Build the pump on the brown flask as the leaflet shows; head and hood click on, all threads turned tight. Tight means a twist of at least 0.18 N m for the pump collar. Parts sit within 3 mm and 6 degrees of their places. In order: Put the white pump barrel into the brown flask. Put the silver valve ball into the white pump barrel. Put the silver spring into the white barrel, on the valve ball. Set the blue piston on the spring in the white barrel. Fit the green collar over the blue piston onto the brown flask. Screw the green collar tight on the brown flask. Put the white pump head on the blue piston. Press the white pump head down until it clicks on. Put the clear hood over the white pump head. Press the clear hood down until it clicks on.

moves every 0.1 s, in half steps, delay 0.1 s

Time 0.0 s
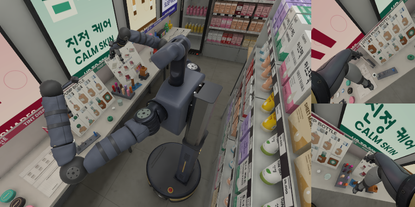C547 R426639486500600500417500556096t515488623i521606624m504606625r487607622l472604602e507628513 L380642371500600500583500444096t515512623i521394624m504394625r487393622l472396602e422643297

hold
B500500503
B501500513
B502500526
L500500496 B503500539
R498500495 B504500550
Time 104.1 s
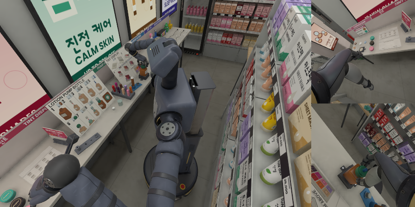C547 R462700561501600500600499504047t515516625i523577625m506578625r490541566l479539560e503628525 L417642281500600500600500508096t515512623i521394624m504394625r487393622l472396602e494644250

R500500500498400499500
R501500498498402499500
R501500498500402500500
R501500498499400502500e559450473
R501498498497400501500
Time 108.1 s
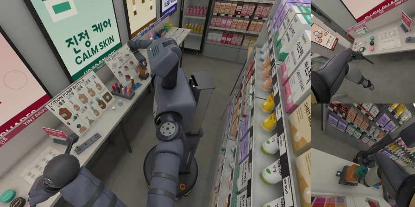C547 R462700561501600499573499432034t515522624i524571626m506571625r490543556l478541551e496635525 L417642281500600500600500508096t515512623i521394624m504394625r487393622l472396602e495643250

hold
hold
hold
Rt501506499i500497499m500497499
Rt499500500i500499500m500499500
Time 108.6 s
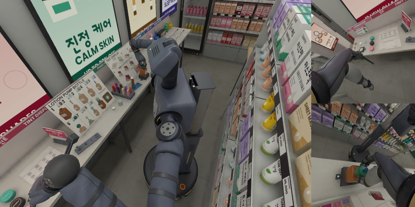C547 R462700561501600499561499421034t515522624i524571626m506571625r490543556l478541551e496636526 L417642281500600500600500508096t515512623i521394624m504394625r487393622l472396602e495643250

R503500499500498500500t500498500i500502500m500502500
R501500498500494500500t500498500i500503500m500503500
R500500500500474500500t500497500i500504500m500504500
R500500500500448500500t500495500i500506500m500505500r500499502l500499501
R500500500500420500500t500497500m500503500r501497503l501498505
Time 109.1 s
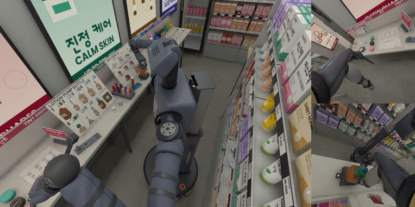C547 R462700561501600499571499430042t515518625i524574626m506575625r490543556l478541551e496635526 L417642281500600500600500508096t515512623i521394624m504394625r487393622l472396602e495643250

R501498498500400500500r500498506l500499504
R501498498500390500500r500499504l500499503e535466498
R503498499500388500500r500500503l501499504
R500498500498388499500r500500502l501499504
R500500500498388499500r500500502
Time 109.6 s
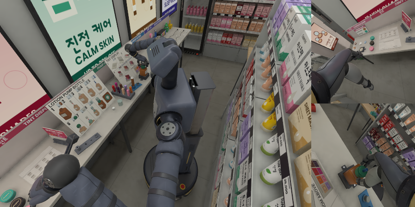C547 R462700561501600500599499517047t515516624i524578626m506578625r490540562l478539557e503627525 L417642281500600500600500508096t515512623i521394624m504394625r487393622l472396602e495643250

R500500500498388499500r500500502
R501498498498388499500r500500502l500500501e560438476
R501498498497390501500r500500502
R501500498499390502500
R500500500499388502500e564454466
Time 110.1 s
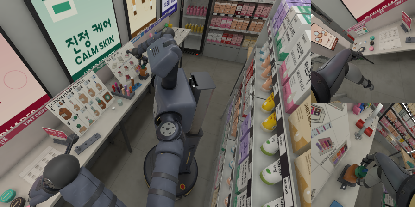C547 R462700561501600499536500593047t515516624i524578626m506578625r490540565l478539559e517611519 L417642281500600500600500508096t515512623i521394624m504394625r487393622l472396602e495643250

R498500499497390501500
R500500500497394501500
R500500500499400502500
R499498504501432503500e481460482
R498496506501472503500e462462488
